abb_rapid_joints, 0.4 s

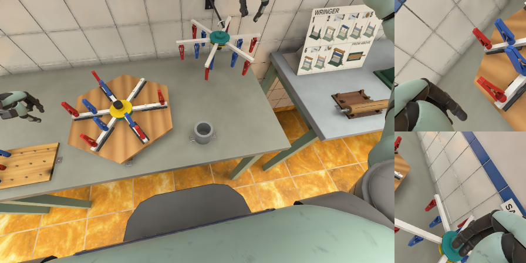R joints 78 69 -47 85 117 -86 24, 580 -265 352, 0 0 -100, 82 57 0, 26, tips 13 20 105, 18 59 105, 3 59 105. L joints 15 74 -6 112 81 -78 52, 471 408 177, 0 1 -100, -100 1 0, 12, tips 13 -22 105, 13 -57 105, 6 -36 62. Torso joints 278. Base. Camera 107 -13 588, 47 -11 -88, -19 -98 2
T_ROB_R: MoveAbsJ [77.9,68.7,-46.6,84.7,116.8,-85.9,23.8], vmax, fine, tool0;
T_ROB_R: g_MoveTo 26.1;
T_ROB_R: Set_thumb [12.7,20.0,104.7];
T_ROB_R: Set_index [17.7,58.7,105.0];
T_ROB_R: Set_middle [3.1,58.7,105.5];
T_ROB_L: MoveAbsJ [15.3,74.2,-6.4,111.9,80.8,-78.1,51.6], vmax, fine, tool0;
T_ROB_L: g_MoveTo 12.3;
T_ROB_L: Set_thumb [12.8,-21.6,104.5];
T_ROB_L: Set_index [13.1,-56.9,105.2];
T_ROB_L: Set_middle [5.7,-36.0,61.9];
Set_torso [278.4];
Set_base [0.0,0.0,0.0];

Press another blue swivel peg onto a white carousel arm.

T_ROB_R: MoveAbsJ [78.0,68.7,-46.6,84.7,116.9,-86.0,23.8], vmax, fine, tool0;
T_ROB_R: g_MoveTo 25.9;
T_ROB_R: Set_thumb [12.9,20.4,104.7];
T_ROB_R: Set_index [17.7,58.8,105.0];
T_ROB_R: Set_middle [3.2,58.8,105.5];
T_ROB_L: MoveAbsJ [4.5,74.2,3.1,98.2,86.9,-67.8,27.9], vmax, fine, tool0;
T_ROB_L: g_MoveTo 12.5;
T_ROB_L: Set_thumb [13.2,-21.3,104.5];
T_ROB_L: Set_index [13.5,-56.3,105.4];
T_ROB_L: Set_middle [5.7,-36.5,61.8];
